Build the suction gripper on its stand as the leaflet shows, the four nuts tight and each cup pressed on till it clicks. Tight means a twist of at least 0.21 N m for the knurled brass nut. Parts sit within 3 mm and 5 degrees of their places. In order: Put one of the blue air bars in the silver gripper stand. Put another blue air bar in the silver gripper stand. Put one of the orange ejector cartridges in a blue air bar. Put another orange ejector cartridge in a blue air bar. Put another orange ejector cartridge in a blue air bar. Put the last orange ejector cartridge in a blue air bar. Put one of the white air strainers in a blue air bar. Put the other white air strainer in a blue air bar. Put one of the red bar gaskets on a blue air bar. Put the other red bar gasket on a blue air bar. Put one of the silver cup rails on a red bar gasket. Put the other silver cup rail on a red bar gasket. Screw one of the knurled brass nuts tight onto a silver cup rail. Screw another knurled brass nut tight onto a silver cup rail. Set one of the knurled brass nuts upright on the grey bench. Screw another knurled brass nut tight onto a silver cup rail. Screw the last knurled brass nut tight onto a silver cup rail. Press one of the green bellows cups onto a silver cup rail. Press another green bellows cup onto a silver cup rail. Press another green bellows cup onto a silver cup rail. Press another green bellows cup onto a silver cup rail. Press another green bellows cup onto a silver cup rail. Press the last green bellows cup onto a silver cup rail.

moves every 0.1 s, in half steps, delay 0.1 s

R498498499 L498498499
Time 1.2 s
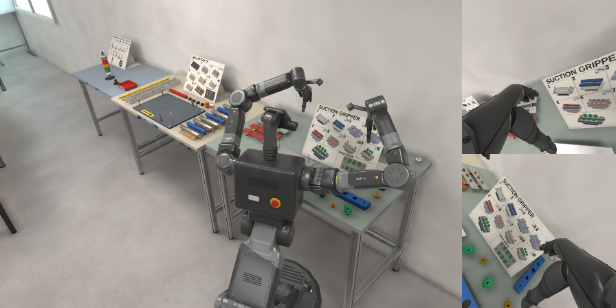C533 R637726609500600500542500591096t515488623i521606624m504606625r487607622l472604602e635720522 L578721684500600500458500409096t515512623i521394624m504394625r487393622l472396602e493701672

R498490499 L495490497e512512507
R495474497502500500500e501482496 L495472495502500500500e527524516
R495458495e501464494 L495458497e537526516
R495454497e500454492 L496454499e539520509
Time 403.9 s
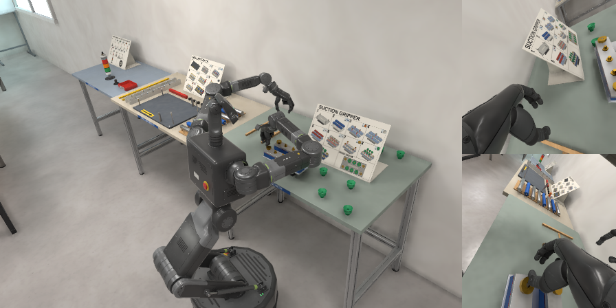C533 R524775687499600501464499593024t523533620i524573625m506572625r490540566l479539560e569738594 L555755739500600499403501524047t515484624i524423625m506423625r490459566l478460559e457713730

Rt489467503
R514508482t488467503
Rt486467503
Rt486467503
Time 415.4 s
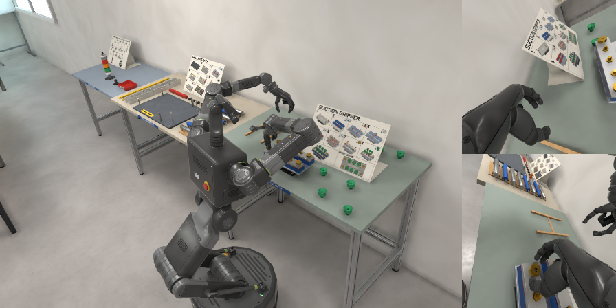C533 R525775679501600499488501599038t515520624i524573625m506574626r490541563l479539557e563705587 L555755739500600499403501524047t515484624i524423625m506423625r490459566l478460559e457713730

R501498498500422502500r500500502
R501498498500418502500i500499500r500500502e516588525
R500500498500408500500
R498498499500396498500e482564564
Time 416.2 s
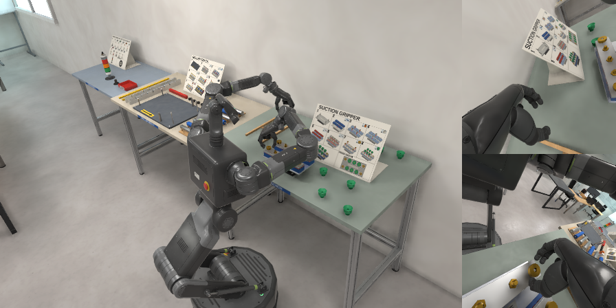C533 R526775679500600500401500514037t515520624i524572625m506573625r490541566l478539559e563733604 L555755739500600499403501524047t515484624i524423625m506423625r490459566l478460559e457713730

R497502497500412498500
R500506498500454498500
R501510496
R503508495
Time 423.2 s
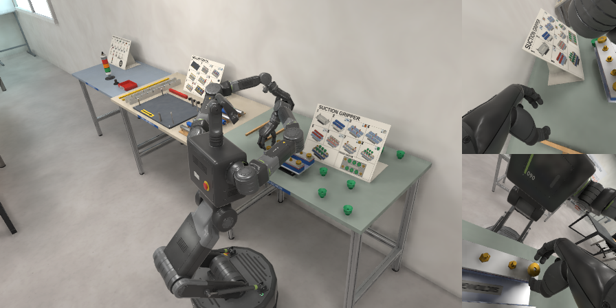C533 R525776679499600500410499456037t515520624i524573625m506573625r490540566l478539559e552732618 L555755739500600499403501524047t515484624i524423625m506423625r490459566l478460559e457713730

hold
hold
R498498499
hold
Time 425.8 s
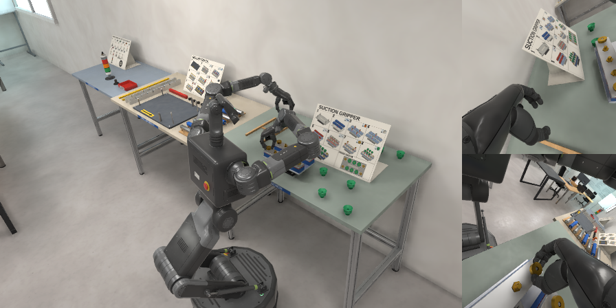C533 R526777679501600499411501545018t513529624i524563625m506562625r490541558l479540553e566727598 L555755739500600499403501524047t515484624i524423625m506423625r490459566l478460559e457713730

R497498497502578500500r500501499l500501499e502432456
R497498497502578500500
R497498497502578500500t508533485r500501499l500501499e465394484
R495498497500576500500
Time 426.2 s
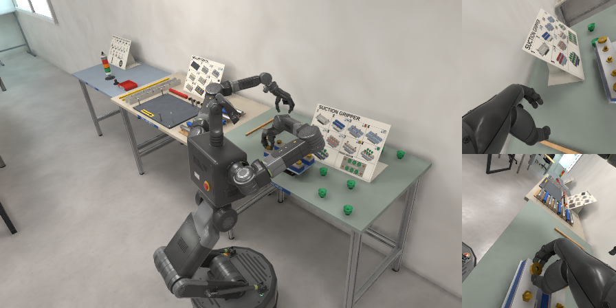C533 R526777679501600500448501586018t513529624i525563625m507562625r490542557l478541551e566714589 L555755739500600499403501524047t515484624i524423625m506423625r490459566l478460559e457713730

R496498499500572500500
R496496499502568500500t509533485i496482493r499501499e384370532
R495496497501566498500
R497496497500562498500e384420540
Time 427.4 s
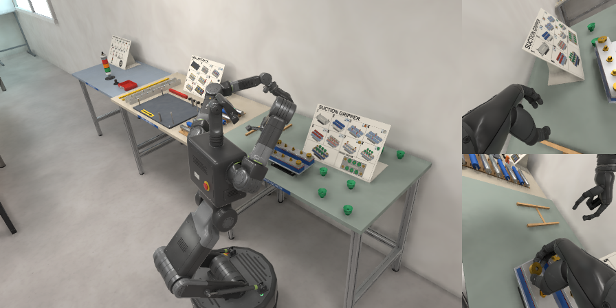C533 R526777679500600499520500598020t515529624i523565626m506562625r490543556l478542551e537679595 L555755739500600499403501524047t515484624i524423625m506423625r490459566l478460559e457713730

R494488499t500499500i500501500m500501500e518512496
R494490499500494498500t500499500i500502500m500501500e529518493
R496494499500472500500t501496500i500505500m500504500r500500501l500500501e570550481
R498496499500446500500t501492500i500507500m501508499r500500503l500499504e606588469
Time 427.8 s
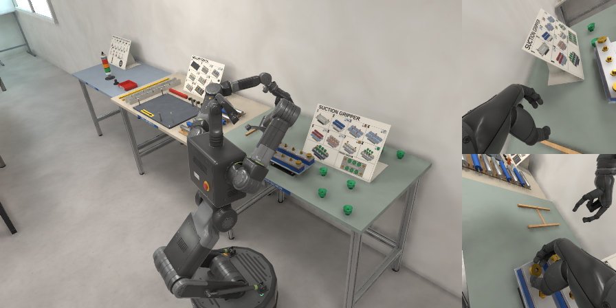C533 R525775679501600499517500599025t514526624i523567626m506566626r490543556l478542551e541682594 L555755739500600499403501524047t515484624i524423625m506423625r490459566l478460559e457713730

R503498495500432498500t501494500m500508500r500499504l500499503e621626465
R503498497500426500500t500497500i501503500m500505500r500498507l501498505e607648474
R501498498500424500500r500499504l501500503e582658491 Le500500500
R500498498500422500500t500501500r500501503l500500503e550648511
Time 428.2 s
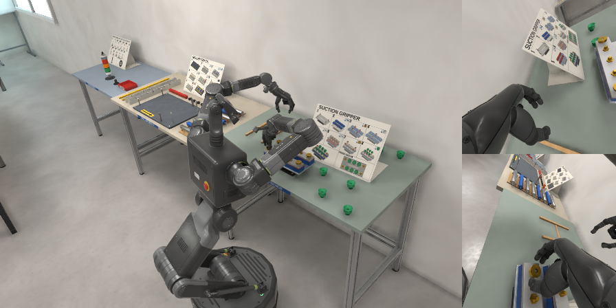C533 R525775679500600499470501595038t515520624i523573626m506573625r490541562l478540555e563704588 L555755739500600499403500524047t515484624i524423625m506423625r490459566l478460559e457713730

R499498496500416500500r500500502l500500502
R497500497500410500500r500500502
R498498499500402500500
R498498499500396500500r500500501l501500501
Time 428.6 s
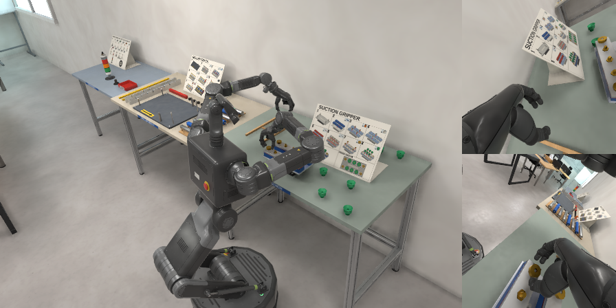C533 R525775679501600499421501561038t515521624i524573626m506573625r490541564l478540558e569729591 L555755739500600499403501524047t515484624i524423625m506423625r490459566l478460559e457713730

R500498498500394500500r500499501e453524587
R500500498500394500500e441492590
R500498498500394498500r500499501l500499501e431478590
R500498498500398498500e424476586
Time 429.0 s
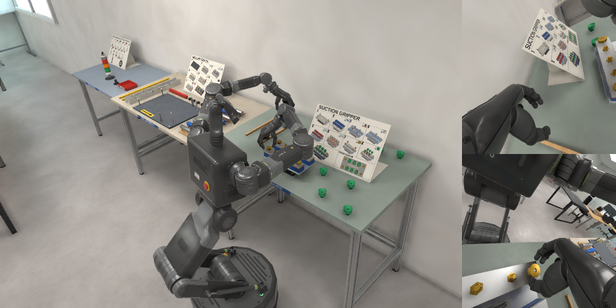C533 R525775679500600500400500490037t515521624i524573626m506573625r490540565l479540559e561735608 L555755739500600499403501524047t515484624i524423625m506423625r490459566l478460559e457713730

R500504498500432498500
R499508496499472496500e474488527
R503510495e492492508
R501504496
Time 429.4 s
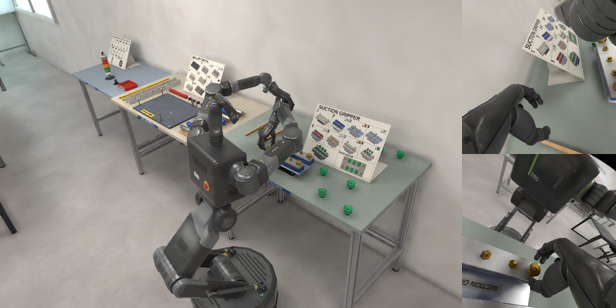C533 R525776679500600500412500452037t515521624i524573626m506573625r490540566l478539560e551732619 L555755739500600499403501524047t515484624i524423625m506423625r490459566l478460559e457713730

R500500498
hold
R500498498500500500500
hold
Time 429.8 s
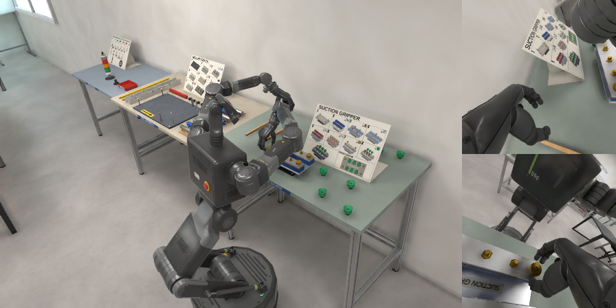C533 R525777679501600500412501452037t515521624i524573626m506573625r490540566l478539560e551731619 L555755739500600499403501524047t515484624i524423625m506423625r490459566l478460559e457713730

hold
R501498496
R502498493500500502500
hold
R501498496
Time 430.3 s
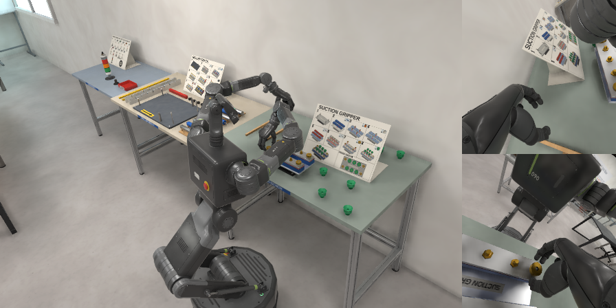C533 R526777679500600499412500452037t515521624i524573626m506573625r490540566l478539560e551731618 L555755739500600499403501524047t515484624i524423625m506423625r490459566l478460559e457713730

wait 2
Rt500502500i500497500m500498500
Rt500504500i500494500m500495500
Rt500504500i500494500
Rt500504500i500494500m500495500
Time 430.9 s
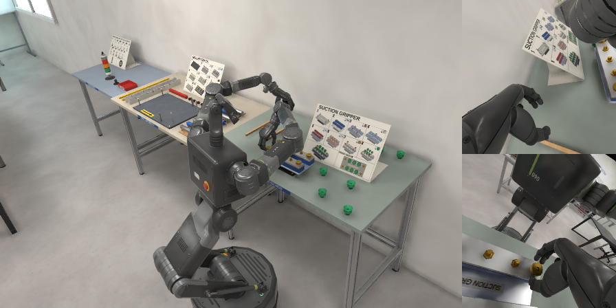C533 R526777679500600499412500452034t515522624i524571626m506572625r490540566l478539560e551732618 L555755739500600499403501524047t515484624i524423625m506423625r490459566l478460559e457713730

Rt500503500i500494500m500495500
Rt500503500i500494499m500495500
Rt500504500i500498499m500495500
Rt500499500m500495500
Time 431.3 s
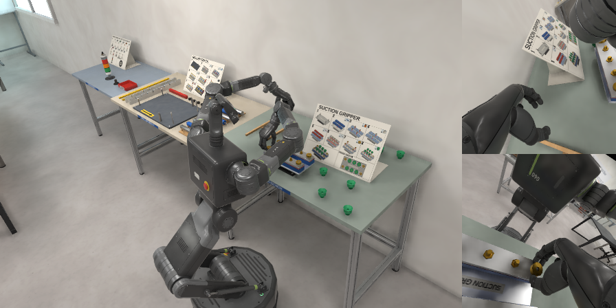C533 R526777679500600499412500452024t515526624i524564626m506565625r490540566l478539560e551732618 L555755739500600499403501524047t515484624i524423625m506423625r490459566l478460559e457713730

Rt500505499i499496499m500498499
Rt501518495i498489497m500493496r500501498l501501498
R501498498500504500500t502526492i498486496m499490495r500500497
R499498496500528500500m499489495l501501497
R499498496502556500500i498486495r500500497e541498457
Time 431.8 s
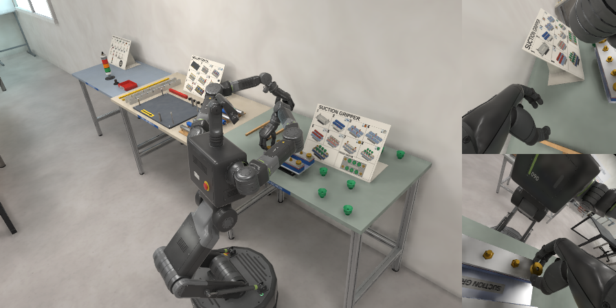C533 R526777679500600499411500455020t514528624i524563625m506563625r490540564l479540558e551732618 L555755739500600499403501524047t515484624i524423625m506423625r490459566l478460559e457713730

R499498496502574500500t504523492r500500497l501500498
R499498496500578500500t504525491i497485495m500489495l500500498
R499498496500578500500t505528489i497484495m500487495r500500497l500500498e542488436
R499498496500578500500t506532487i496482494m500486494l500500498
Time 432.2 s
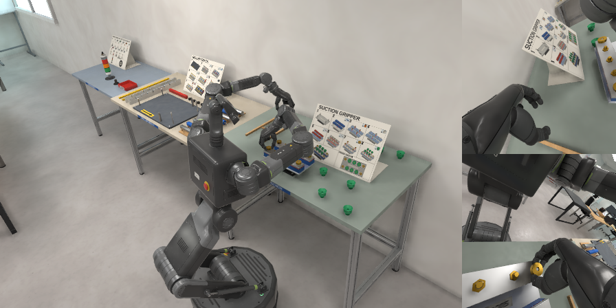C533 R526777679500600499400500505019t513528624i525562625m506563624r490540561l479540555e560731607 L555755739500600499403501524047t515484624i524423625m506423625r490459566l478460559e457713730

R499498496502578500500t507533486m500485493r500501497l500501498e532470435
R499498496502578500500i496481493r500501497l500501498
R499498496500578500500l500501498
R499498496500578500500e502436458
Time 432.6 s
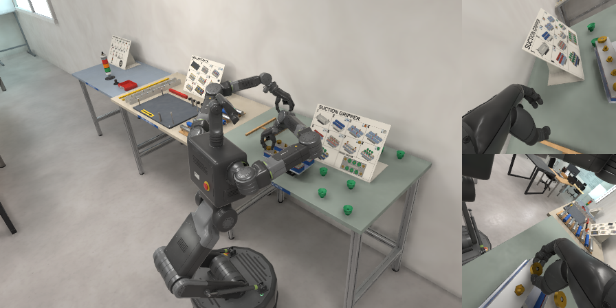C533 R526777679500600500418500557019t514529624i524563626m506563625r490541558l478541553e567725595 L555755739500600499403501524047t515484624i524423625m506423625r490459566l478460559e457713730

R499498496502578500500r500501499l500501499
R499498496502578500500e465390482
R499498496500574500500
R497498497500572498500r500501499
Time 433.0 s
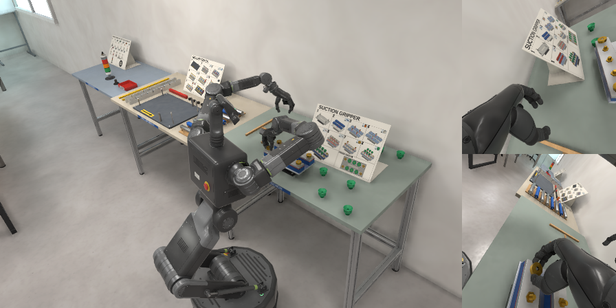C533 R526777679499600500460500592019t514529624i525563626m507563625r490542556l478542551e565709588 L555755739500600499403501524047t515484624i524423625m506423625r490459566l478460559e457714730

R497498497500566498500
R499498496500562498500
R499498496500556498500e388422537
R499498496500538498500
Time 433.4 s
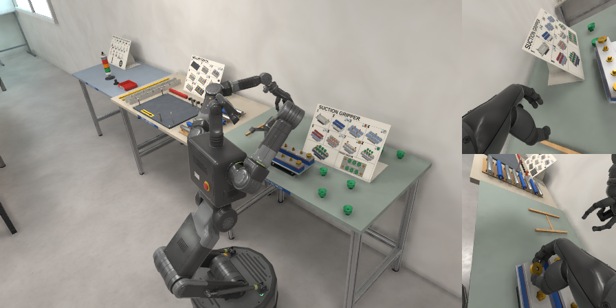C533 R526777679499600500505500600019t514529624i525563626m507563625r490542556l478542551e545684592 L555755739500600499403500524047t515484624i524423625m506423625r490459566l478460559e457713730

Rt508533486i496481492
hold
hold
R497496497500496498500t506527490i497484494m499488495e510506500
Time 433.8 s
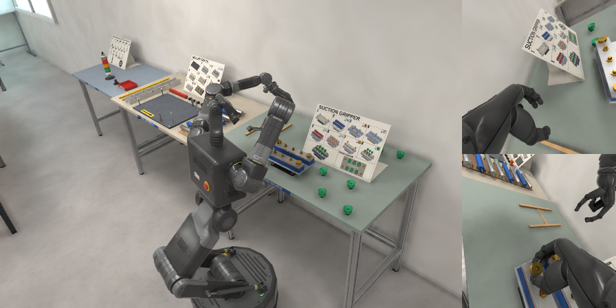C533 R526777679499600500516500599019t515529624i525563626m507563625r490542556l478542551e536679595 L555755739500600499403500524047t515484624i524423625m506423625r490459566l478460559e457713730

R497494497499494496500t501511497i499493498m500495498e519510495
Rt499500500i500500501m500501500e518510496
Rt499499500i500501500
R494498501t499498500i500501500m500501500
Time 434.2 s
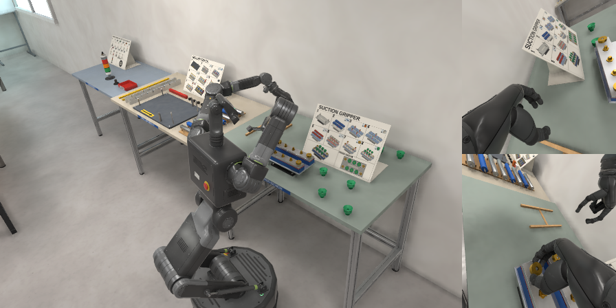C533 R526777679500600500514500599022t515528624i525565627m507564625r490542556l478542551e538680594 L555755739500600499403500524047t515484624i524423625m506423625r490459566l478460559e457713730

R492500508t500498499i500501499m500502499e513514509
R494500516500498500500t500496499i499505499m500505499r500500501l500500501e525526510
R499500523t501494500i499508500m500510500r500500503l501498503e531534511
R497500523t502497500i499507500m500507501r500499504l501497504e526530512
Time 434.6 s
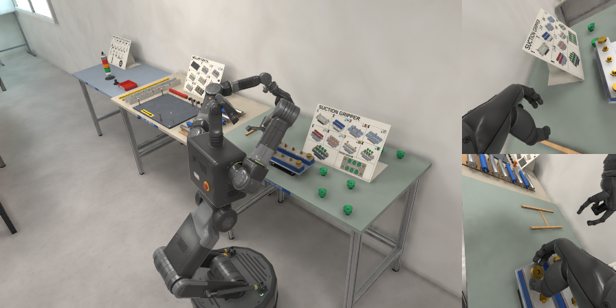C533 R525777681501600499513501599033t513519624i525568625m507568624r490542556l478542552e541682595 L555755739500600499403501524047t515484624i524423625m506423625r490459566l478460559e457713730

R494498518m500503501r500498507l500499504e515522513
R494498516t503507500r500499504l500499502e511518512
R498500517t503510500r499500504l500500502e513520511
R504498518t502513500r500500502e515524511
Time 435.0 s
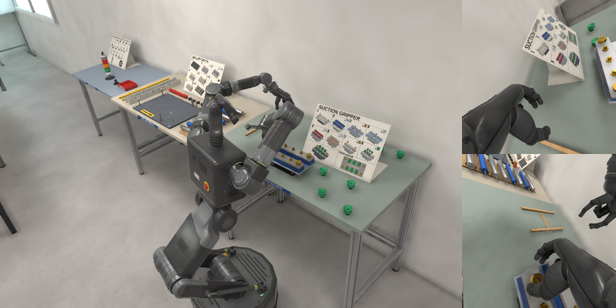C533 R523777685500600499513501599047t516511625i524573626m507573625r490541563l478540556e545687597 L555755738500600499403501524047t515484624i524423625m506423625r490459566l478460559e457713730

R510498518t500515499r500500502l500500502e516524508
R516500515t497515499r500500502e519524504
R521498509t494512498r500500502l500500502e522524499
R523498501501500498500t492507499e521522495
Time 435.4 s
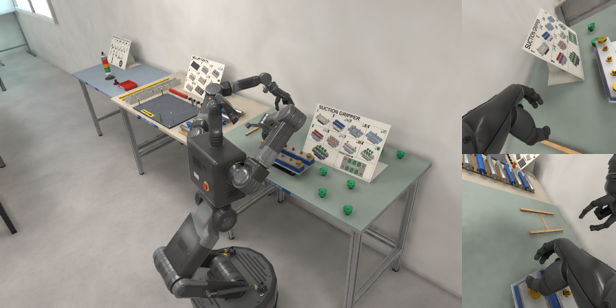C533 R524777689500600499513501599034t522524624i524573626m507573625r490541565l478539558e548692599 L555755739500600499403501524047t515484624i524423625m506423625r490459566l478460559e457713730

R521500495t491502499i500499500l501500501e522520491
R518500488t492497500e522518489
R516500482t493494501e521514485
R509500477t495491501
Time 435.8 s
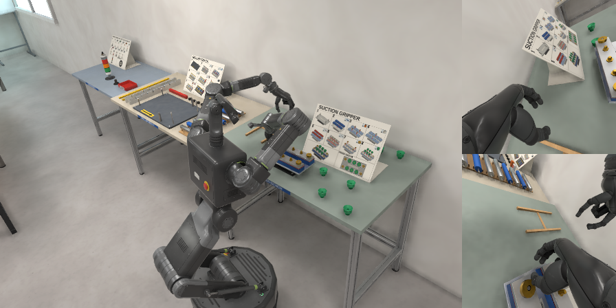C533 R528777688501600500513500599026t514532622i524573626m507573625r490541566l479539559e552696597 L555755739500600499403501524047t515484624i524423625m506423625r490459566l478460559e457713730

R505500476t497488502
R501500477t499486502
R497502480t502485502
R494502485t504486502
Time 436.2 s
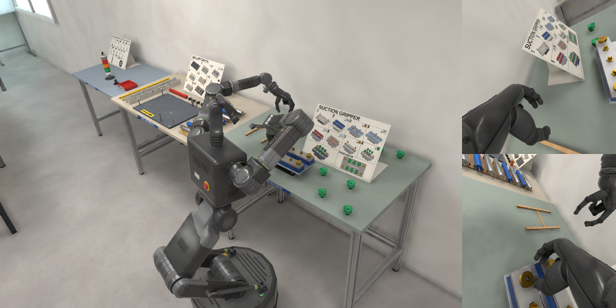C533 R530777685501600500513500599032t509525623i524572626m507573625r490541566l479539559e554696594 L555755739500600499403500524047t515484624i524423625m506423625r490459566l478460559e457713730

R493500489t506490501
Rt507494501
Rt508498500
Rt506502500
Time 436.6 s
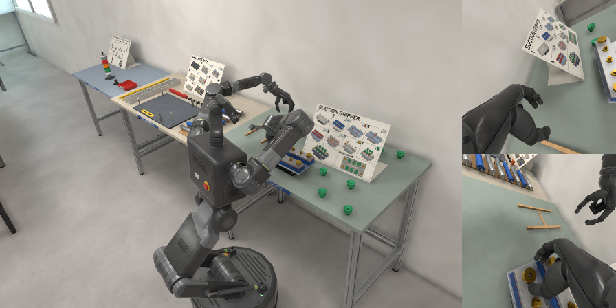C533 R529777683501600500513500599045t513513625i524572626m507573625r490541566l479539559e555695593 L555755739500600499403501524047t515484624i524423625m506423625r490459566l478460559e457713730

Rt505504500
Rt504506500
R491498496t504507500
R484498494500500502500t504509500
R479498497t504509500
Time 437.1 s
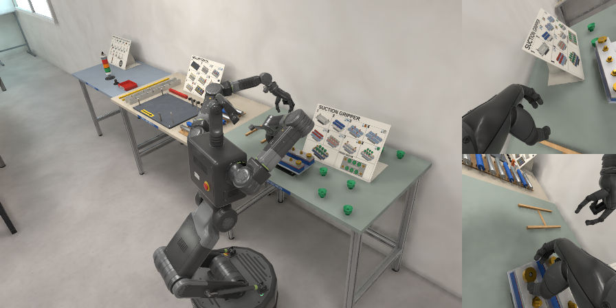C533 R529777683501600500513500599043t514514625i524572626m507573625r490541566l479539559e554695593 L555755739500600499403500524047t515484624i524423625m506423625r490459566l478460559e457713730

R477498497500496502500t505510500
R474496488500470500500t506511499
R477494475500440500500t506512499
R492494473500428500500t503510498
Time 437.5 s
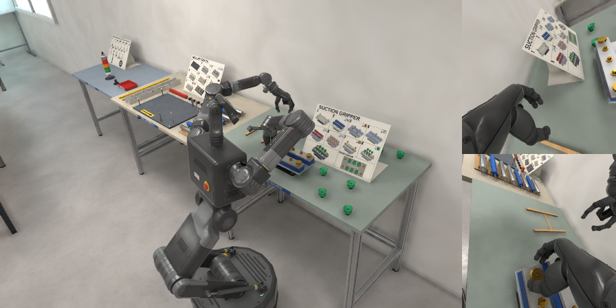C533 R524777681501600499499501600038t517520625i524572626m507573625r490541566l479539559e555696593 L555755739500600499403501524047t515484624i524423625m506423625r490459566l478460559e457713730

R504494481500430502500t499503499
R507494488500432502500t497497500
R506496492500428502500t496495501
R505496497500416500500t497495501
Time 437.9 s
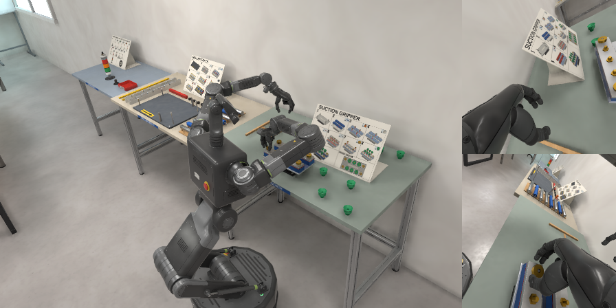C533 R524776678500600500451501587033t517524624i524572626m507573625r490541566l479539559e566712587 L555755739500600499403500524047t515484624i524423625m506423625r490459566l478460559e457713730

R506498501500408500500
R505500503500398500500e480564571
R503502503500388500500
R500502502500392500500
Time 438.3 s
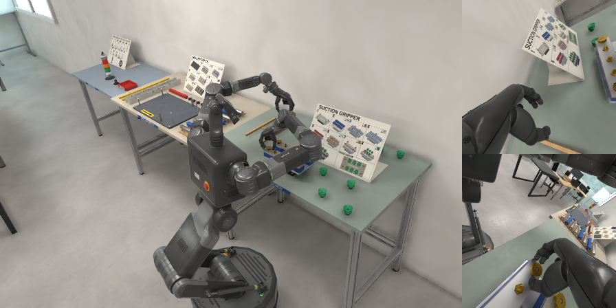C533 R526776679500600500407500537037t515521624i524572626m507573625r490541566l479539559e567730595 L555755739500600499403501524047t515484624i524423625m506423625r490459566l478460559e457713730

R500504498500406500500e447516580
R499504496500436500500
R500502498500466498500
R501500498
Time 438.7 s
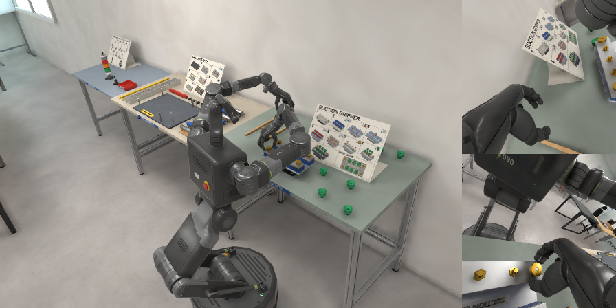C533 R526777679499600500402499481037t515521624i524572626m507573625r490541566l479539559e558734611 L555755739500600499403501524047t515484624i524423625m506423625r490459566l478460559e457713730

hold
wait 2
Rt500502500i500497500m500498500
Rt500506500i500494500m500495500
R499498496m500495500
